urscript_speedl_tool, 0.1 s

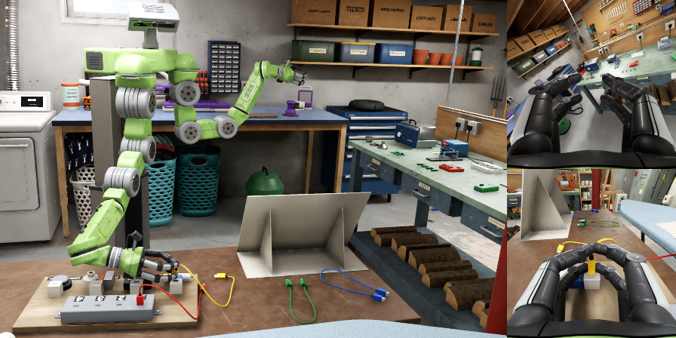R -206 631 1207, 97 23 11, 12 -1 -99, 0, tips 18 0 142, 18 9 143, -18 10 146, -18 -11 146. L 237 140 2293, 76 10 65, 53 48 -70, 29, tips 18 23 147, 18 -23 146, -18 -23 146, -18 23 146. Base. Camera 726, 1 26 97, 100 -4 0

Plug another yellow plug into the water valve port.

speedl(in_tool([-0.040, -0.007, 0.007, 0.00, 0.00, 0.00]), a=5) # right
rq_move(255) # right
set_thumb([0.000, -0.069, 0.041]) # right
set_index([0.000, 0.091, 0.060]) # right
set_middle([0.000, 0.088, 0.069]) # right
set_ring([0.000, -0.092, 0.060]) # right
speedl(in_tool([-0.004, -0.003, 0.004, 0.00, 0.00, 0.00]), a=5) # left
rq_move(196) # left
set_thumb([0.000, 0.000, 0.000]) # left
set_index([0.000, 0.000, 0.000]) # left
set_middle([0.000, 0.000, 0.000]) # left
set_ring([0.000, 0.000, 0.000]) # left
set_base([0.000, 0.000, 0.00])
